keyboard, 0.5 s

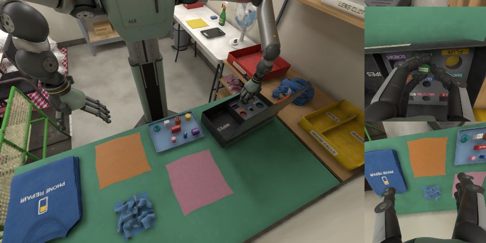R -339 464 343, 0 100 0, 93 0 36, 126, tips 0 -75 145, 23 74 147, 0 74 147, -23 74 147. L 398 743 719, -10 100 -1, 93 9 36, 23, tips 0 18 144, 23 4 142, 0 -23 147, -23 -1 146. Base. Camera 820, 0 81 59, 100 0 0

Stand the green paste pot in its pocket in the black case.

L> z3 thumb 0 12 3 index 0 -3 0 middle 0 -16 5 ring 0 -1 -1
